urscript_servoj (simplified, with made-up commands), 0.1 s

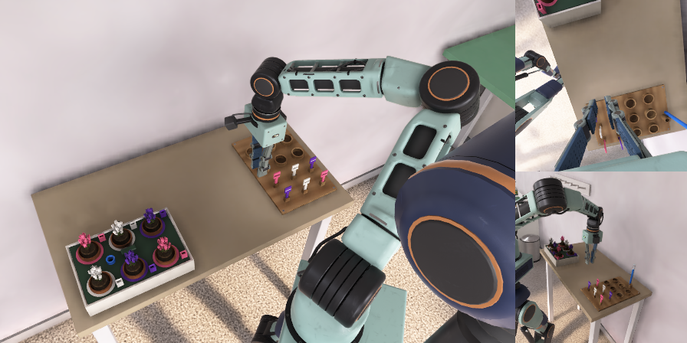R joints -66 -57 -100 115 -62 69 -55, 261 -364 160, 0 1 -100, 73 -68 -1, 20. Torso joints 388. Base. Camera 117 355 1018, 13 -63 -77, -96 -28 7
servoj([-1.1480, -1.0008, -1.7502, 2.0060, -1.0837, 1.1971, -0.9554])
rq_move(218)
set_torso([0.388])
set_base([0.000, 0.000, 0.0000])

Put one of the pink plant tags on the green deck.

servoj([-1.1264, -1.0448, -1.8072, 1.9495, -1.1315, 1.1872, -1.0359])
set_base([0.000, 0.000, 0.0001])
